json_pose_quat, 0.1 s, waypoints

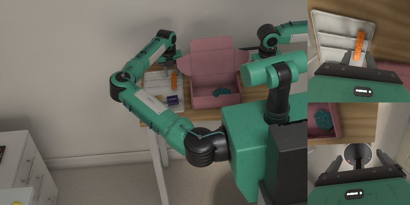R 414 -88 183, 0 0 -100, 0 -100 0, 110. L 697 266 58, 0 -5 -100, -12 -99 5, 44. Base. Camera -843 372 1347, 73 0 -69, -12 -98 -13
{"right": {"position": [0.414, -0.088, 0.183], "rotation": [0.001, 1.000, 0.000, -0.001], "gripper": 0.110}, "left": {"position": [0.697, 0.266, 0.058], "rotation": [0.025, 0.998, -0.060, 0.000], "gripper": 0.044}, "base": [0.000, 0.000, 0.000]}

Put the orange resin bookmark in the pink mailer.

{"left": {"position": [0.698, 0.265, 0.048], "rotation": [0.022, 0.998, -0.060, 0.000]}, "base": [0.000, 0.001, 0.000]}
